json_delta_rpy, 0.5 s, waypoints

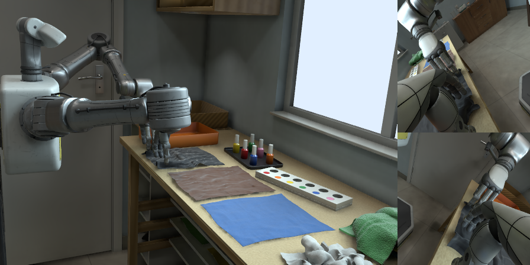R 469 -109 46, 0 -1 -100, 3 100 -1, 65, tips 12 10 134, 25 92 135, 6 90 135, -12 92 131. L 467 66 46, 0 0 -100, -5 100 0, 65, tips 12 -10 134, 25 -91 135, 7 -91 135, -11 -92 131. Base. Camera -11 -1473 517, 40 88 -25, 91 -40 5

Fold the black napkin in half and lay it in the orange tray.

{"right": {"position": {"x": 7.6, "y": -34.1, "z": 55.2}, "rotation": {"roll": -0.3, "pitch": 0.2, "yaw": -18.6}, "grip": 0.63, "thumb": {"thumb_x": 0.1, "thumb_y": -0.3, "thumb_z": -0.2}, "index": {"index_x": 0.0, "index_y": 0.4, "index_z": -0.1}, "middle": {"middle_x": 0.0, "middle_y": 0.9, "middle_z": 0.0}, "ring": {"ring_x": 0.0, "ring_y": 0.1, "ring_z": 0.0}}, "left": {"position": {"x": 13.4, "y": 28.1, "z": 55.0}, "rotation": {"roll": 0.3, "pitch": 0.1, "yaw": 18.9}, "thumb": {"thumb_x": 0.3, "thumb_y": 0.0, "thumb_z": 0.0}, "index": {"index_x": 0.0, "index_y": -0.3, "index_z": 0.0}, "middle": {"middle_x": 0.0, "middle_y": -0.8, "middle_z": 0.0}, "ring": {"ring_x": -0.1, "ring_y": 0.4, "ring_z": -0.3}}, "base": {"forward": -0.1, "left": 0.2, "turn_left": 0.0}}
